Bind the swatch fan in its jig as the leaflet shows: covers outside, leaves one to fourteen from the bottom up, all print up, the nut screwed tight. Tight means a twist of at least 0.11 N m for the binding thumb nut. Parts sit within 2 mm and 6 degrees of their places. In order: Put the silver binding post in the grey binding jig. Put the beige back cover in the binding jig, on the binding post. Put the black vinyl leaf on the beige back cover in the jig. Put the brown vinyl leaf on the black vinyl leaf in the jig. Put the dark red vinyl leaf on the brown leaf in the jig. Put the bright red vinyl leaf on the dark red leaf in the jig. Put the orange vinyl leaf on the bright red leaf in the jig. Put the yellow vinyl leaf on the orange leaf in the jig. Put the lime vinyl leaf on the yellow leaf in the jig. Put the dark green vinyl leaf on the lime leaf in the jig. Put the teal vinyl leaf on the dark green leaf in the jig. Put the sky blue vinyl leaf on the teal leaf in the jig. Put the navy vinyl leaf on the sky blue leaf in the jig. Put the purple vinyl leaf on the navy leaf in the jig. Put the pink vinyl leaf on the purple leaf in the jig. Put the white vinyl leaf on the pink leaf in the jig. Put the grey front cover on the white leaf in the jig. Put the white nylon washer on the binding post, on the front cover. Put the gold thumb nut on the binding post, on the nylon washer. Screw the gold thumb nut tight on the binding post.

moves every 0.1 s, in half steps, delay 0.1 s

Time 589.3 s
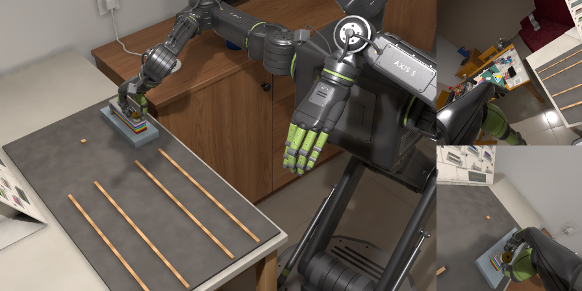C541 R427757583500600500415500553031t515524624i524569625m506570625r490541557l478541551e478712640 L530693465500600500567499574096t515512623i521394624m504394625r487393622l472396602e605666438

Rr500500503l500500505
Rr500500502l501499504
R502496500500498500500r500500502l501499504
R502498500500490500500r500499503
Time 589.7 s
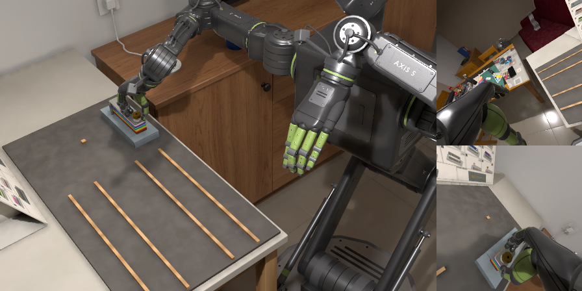C541 R427757583500600500415500553036t515521624i524572625m506572625r490540562l478540557e478712640 L530693465500600500567499574096t515512623i521394624m504394625r487393622l472396602e605666438

R502498500500476500500r500500502
R502498500500456500500r500500502e540510529
R502498500500434500500
R502498500500416498500
